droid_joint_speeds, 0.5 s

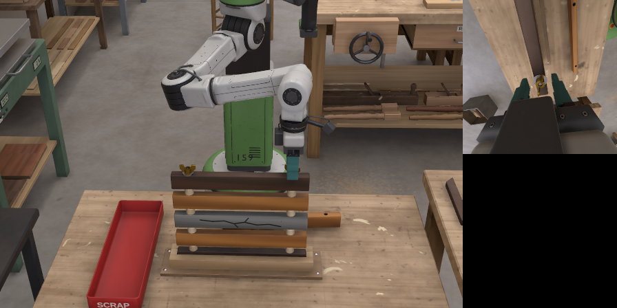R joints 29 83 -77 109 87 -104 169, 832 145 1070, 0 0 -100, -100 0 0, 47. Torso joints 452. Base. Camera 2206 86 1967, -85 -6 -53, -6 100 -2

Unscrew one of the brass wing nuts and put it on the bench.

[0.00, 0.00, 0.00, 0.00, 0.00, 0.00, 0.01, 0.93, 0.000, 0.000, 0.000, 0.000]
